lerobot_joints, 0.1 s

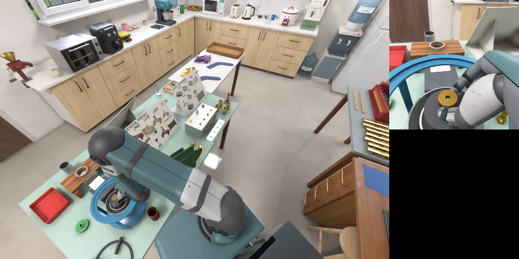R joints -35 60 123 -55 51, 452 320 220, 4 61 -79, 100 -6 1, 11, tips 15 28 124, 15 64 126, 6 45 62. Torso joints 894. Base. Camera 5 130 1063, 55 -36 -76, -55 -84 0
{"j1.pos": -35.2, "j2.pos": 60.5, "j3.pos": 123.1, "j4.pos": -54.5, "j5.pos": 51.4, "grip.pos": 12, "thumb_x.pos": 14.9, "thumb_y.pos": 28.0, "thumb_z.pos": 123.7, "index_x.pos": 15.0, "index_y.pos": 63.8, "index_z.pos": 125.6, "middle_x.pos": 6.0, "middle_y.pos": 44.8, "middle_z.pos": 62.2, "t1.pos": 894.0, "forward.pos": 0.0, "left.pos": 0.0, "turn_left.pos": 0.0}

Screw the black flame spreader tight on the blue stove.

{"j1.pos": -35.2, "j2.pos": 63.3, "j3.pos": 123.3, "j4.pos": -61.3, "j5.pos": 57.5, "grip.pos": 0, "thumb_x.pos": 18.3, "thumb_y.pos": 49.8, "thumb_z.pos": 116.2, "index_x.pos": 19.1, "index_y.pos": 40.3, "index_z.pos": 116.9, "middle_x.pos": 6.0, "middle_y.pos": 44.9, "middle_z.pos": 62.2, "t1.pos": 894.0, "forward.pos": 0.1, "left.pos": 0.0, "turn_left.pos": 0.0}
